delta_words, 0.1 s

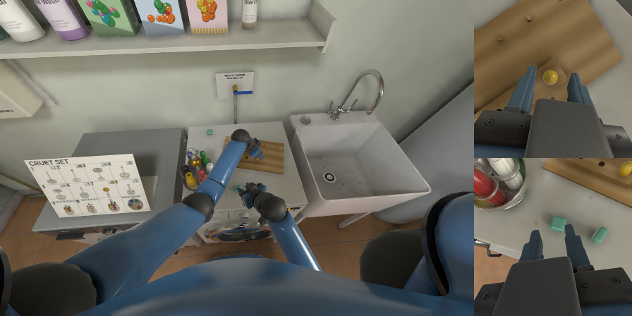R 30 683 312, -35 71 61, 87 0 50, 34. L 106 734 530, 41 87 29, 58 0 -81, 47. Base. Camera 813, 0 83 56, 100 0 0

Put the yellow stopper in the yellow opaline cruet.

R right 0 L right 2 down 19 away 2 tipaway 0 B500500500
